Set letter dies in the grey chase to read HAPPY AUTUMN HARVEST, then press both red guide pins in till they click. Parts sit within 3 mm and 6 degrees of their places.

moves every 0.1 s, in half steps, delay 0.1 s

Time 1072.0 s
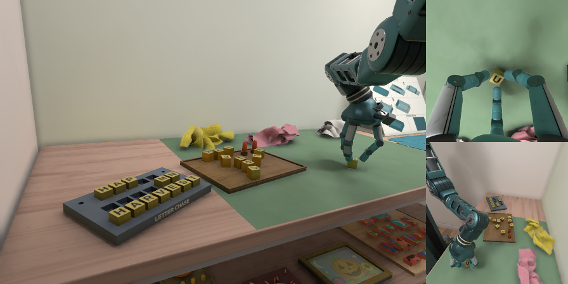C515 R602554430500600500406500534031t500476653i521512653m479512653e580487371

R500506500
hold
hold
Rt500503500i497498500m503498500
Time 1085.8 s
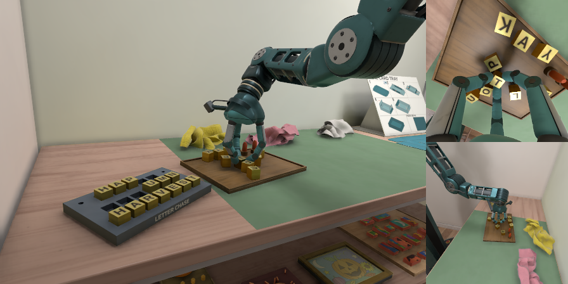C515 R520553413500600500575500566022t500483652i517510653m482510653e559489364

Ri487493494
Ri487494494m513493495
Ri487494494m513494495
R500496500t500505498i487494494m513494494
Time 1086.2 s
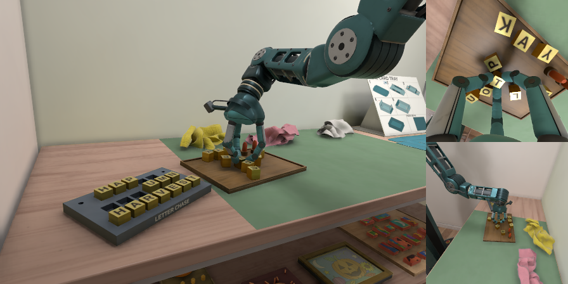C515 R520553413500600500575500566020t500484651i517510653m482510653e559489364

R500484500
R499468499
R491448490500498500500i487494494m513494494
R480436478499496501500i487494494m513494494
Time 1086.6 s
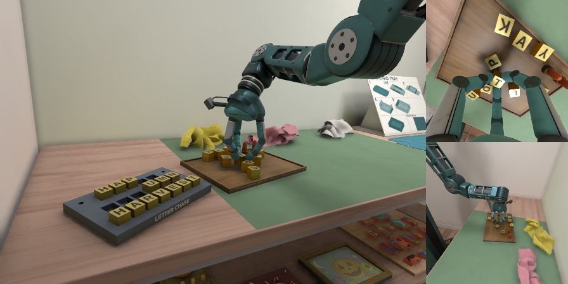C515 R520550413500600500575500566020t500484651i517510653m483510653e559489364

R458444457499494501500i487494494m513494494
R437460439500492500500i487494494m513494494
R425476425500490500500i487494494m513494494
R423486424500490500500i487495494m513494494
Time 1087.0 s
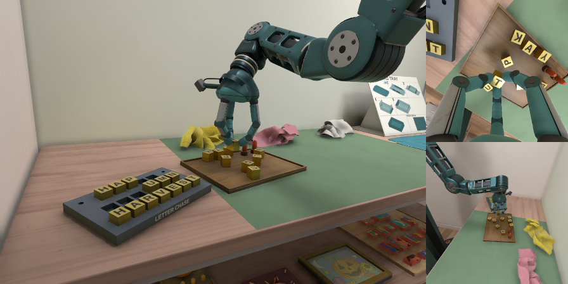C515 R512539405499600500572500570020t500484651i517510653m483510653e556491360

R423492424500490500500i487495494m513494494
R425496425499490499500i487495494m514494494
R423500424499490501500i486495494m514494494
R423502424499490501500i486495494m514495494
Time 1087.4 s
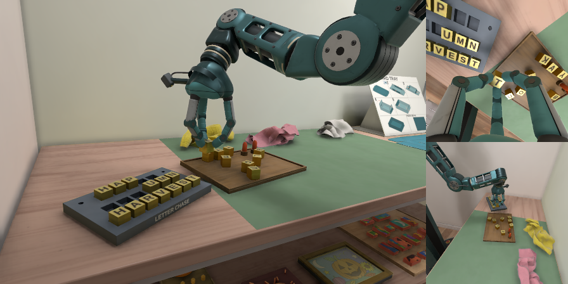C515 R496537389500600500567500575020t500484651i517510653m483510653e550492353

R423504424499490501500i486495494m514495494
R423506427500490500500i486495494m514495494
R427514428500490500500i486495494m514495494
R435520437500492503500i486495494m514495494
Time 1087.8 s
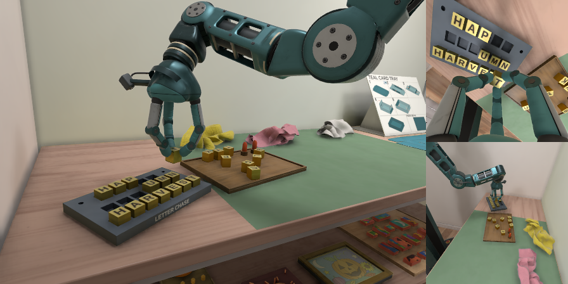C515 R480538373501600500561500579020t500484651i517510653m483510653e543491348

R451528452500494503500i486495494m514495494
R466530469i486495494m514495494
R485526484499498501500i486495494m514495494
R495518494499498501500i486495494m514495494
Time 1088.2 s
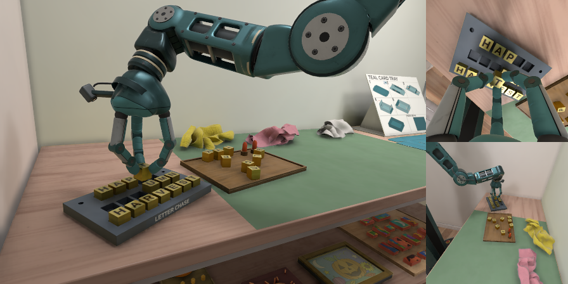C515 R470544363500600500557500582020t500484651i517510653m483510653e537489345

R499510499i486496493m514495493
R500506500i486496493m514495493
Ri486496493m514495493
Rt500504498i486496494m514495494
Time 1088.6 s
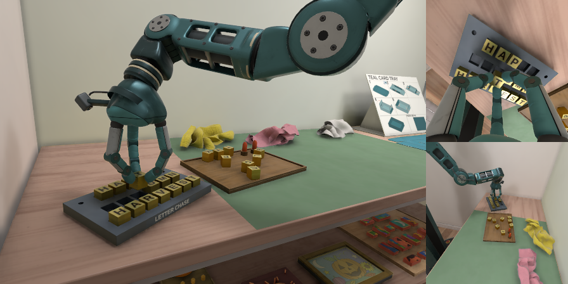C515 R469547362500600499557501582020t500484651i517510653m483510653e537489345

Ri486496494m514495494
Ri486496494m514495494
Ri486496494m514495494
R500504500i486496494m514495494
R499510501501502499500i486496494m514495493
R499514501i486496494m514495494
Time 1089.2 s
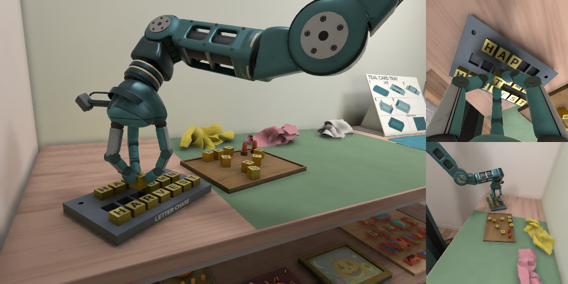C515 R469547362500600499557501582020t500484651i517510652m483510653e537489345

R500514500500502500500i486496494m515495494
R500512500i486496494m515495494
R500508500i486496494m515495494
R500506500i486496494m515495493
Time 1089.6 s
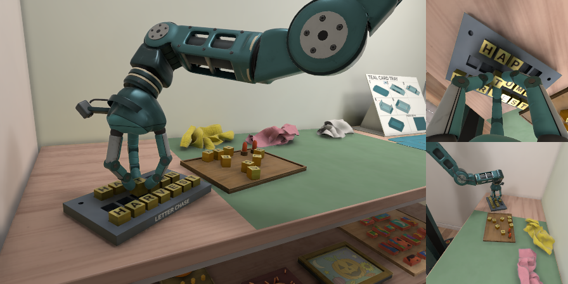C515 R469550362500600500558500582020t500484651i517510652m483510653e536489345

R500508500i486496494m515495493
R500510500i486496494m515496493
R500510500i486496494m515496493
R500508500t500504499i486496494m515496493
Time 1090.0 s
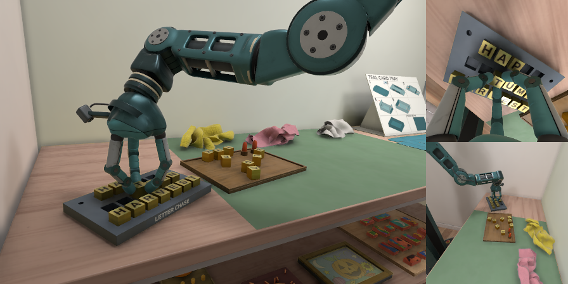C515 R469552362500600500558500582020t500484651i517510652m483510653e536489345

R500506500i485496494m515496494
Ri485496494m515496494
Ri485496494m515496493
Ri485496494m515496493
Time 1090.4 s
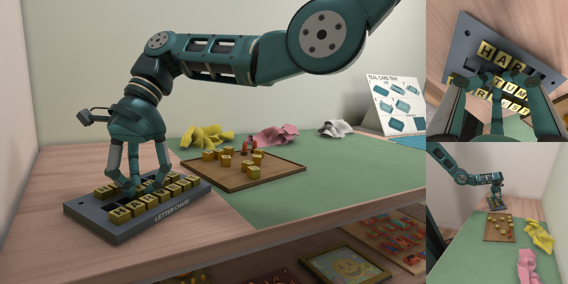C515 R469553362500600500558500582021t500483652i517510653m483510653e536489345

Ri485496493m515496493
Rt500503498i489497495m511497495
Rt500501500i496499499m504499499
Rt500499500i501500500m499500500
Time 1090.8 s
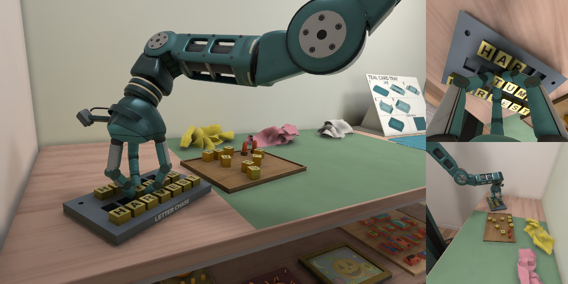C515 R469553362500600500558500582021t500483652i517510653m483510653e536489345

Rt500499500i501501500
Rt500498500i502501500m499501500
Rt500497500i502501500m498501500
Rt500496500i503502500m497502500
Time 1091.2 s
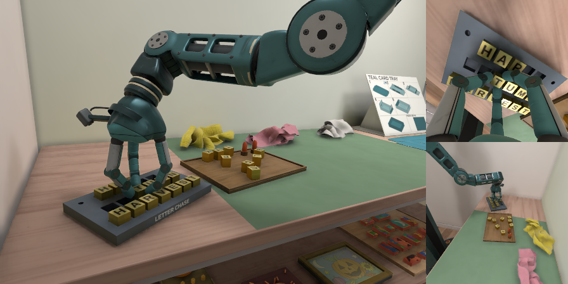C515 R469553362500600500558500582023t500482652i518510653m481511653e536489345

Ri504502500m496502500
Rt500499500m496502500
Ri504503500m495503500
R500500500
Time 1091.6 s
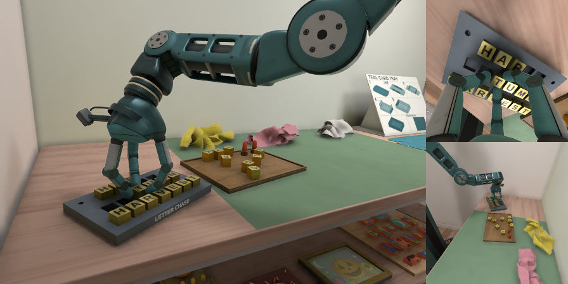C515 R469553362500600500558500582027t500478652i519511652m481511652e536489345

R500486500i505503501m495503501
R503468503500502500500t500498500i505503502m494503502
R516454518500510500500t500497500i502501501m498501501
R533450540500520500500i499499500m502499500
